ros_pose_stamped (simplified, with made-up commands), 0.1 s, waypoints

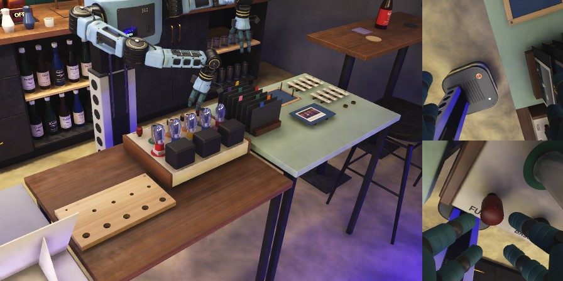R 438 68 126, -23 -14 -96, 50 -87 0, 30, tips 18 -23 131, 19 23 131, -19 19 130, -19 -18 130. L 372 400 305, 0 0 -100, 93 -37 0, 112, tips 19 66 131, 19 -66 131, -19 -66 131, -19 66 131. Base. Camera 1570 -1032 952, -57 62 -54, 70 71 7
right_pose: {position: {x: 0.4382, y: 0.0678, z: 0.1258}, orientation: {x: 0.958, y: 0.254, z: -0.131, w: 0.037}}
right_gripper: {position: 0.0303}
right_thumb: {thumb_x: 0.0180, thumb_y: -0.0234, thumb_z: 0.1308}
right_index: {index_x: 0.0186, index_y: 0.0232, index_z: 0.1311}
right_middle: {middle_x: -0.0186, middle_y: 0.0188, middle_z: 0.1297}
right_ring: {ring_x: -0.0186, ring_y: -0.0185, ring_z: 0.1296}
left_pose: {position: {x: 0.3720, y: 0.3999, z: 0.3048}, orientation: {x: -0.829, y: -0.559, z: 0.001, w: 0.000}}
left_gripper: {position: 0.1117}
left_thumb: {thumb_x: 0.0186, thumb_y: 0.0661, thumb_z: 0.1310}
left_index: {index_x: 0.0186, index_y: -0.0661, index_z: 0.1310}
left_middle: {middle_x: -0.0186, middle_y: -0.0661, middle_z: 0.1310}
left_ring: {ring_x: -0.0186, ring_y: 0.0661, ring_z: 0.1310}
base: {forward: 0.0000, left: 0.0000, turn_left: 0.000}

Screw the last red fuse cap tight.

right_pose: {position: {x: 0.4462, y: 0.0621, z: 0.1309}, orientation: {x: 0.833, y: 0.532, z: -0.125, w: 0.082}}
right_gripper: {position: 0.0311}
right_thumb: {thumb_x: 0.0179, thumb_y: -0.0241, thumb_z: 0.1308}
right_index: {index_x: 0.0186, index_y: 0.0229, index_z: 0.1310}
right_middle: {middle_x: -0.0186, middle_y: 0.0228, middle_z: 0.1307}
right_ring: {ring_x: -0.0186, ring_y: -0.0225, ring_z: 0.1307}
left_pose: {position: {x: 0.3721, y: 0.3997, z: 0.3047}, orientation: {x: -0.829, y: -0.559, z: 0.001, w: 0.000}}
base: {forward: 0.0001, left: -0.0004, turn_left: 0.000}
